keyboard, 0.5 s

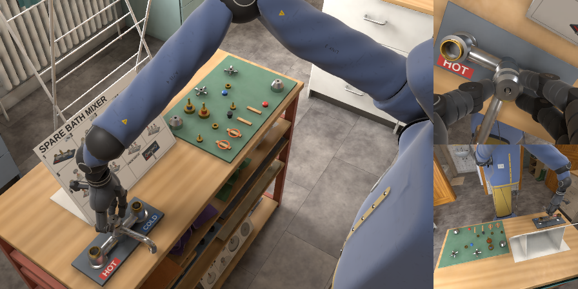R -297 1074 693, 1 100 0, 18 0 98, 26, tips 0 -25 176, 15 24 178, -15 23 178. Base. Camera 1192, -1 74 67, 100 1 0

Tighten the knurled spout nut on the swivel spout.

> a2 f1 w1 e59 x15
